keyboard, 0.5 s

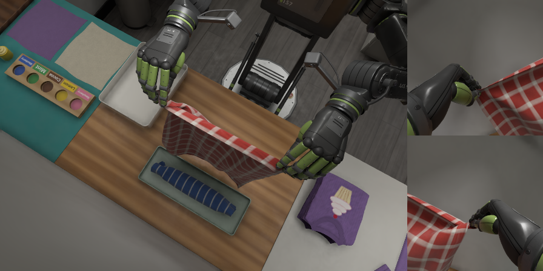R -71 509 234, -19 72 -67, -37 -68 -63, 0, tips 15 50 123, 23 55 127, 4 52 127, -12 47 122, -28 49 110. L 171 508 93, -49 72 -49, 37 68 64, 0, tips 15 -37 123, 21 -48 125, 5 -46 125, -12 -47 121, -28 -49 109. Base. Camera 1820, 3 96 29, 100 -3 0

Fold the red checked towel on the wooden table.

R> d3 f6 w4 i1 L> d3 f6 w4
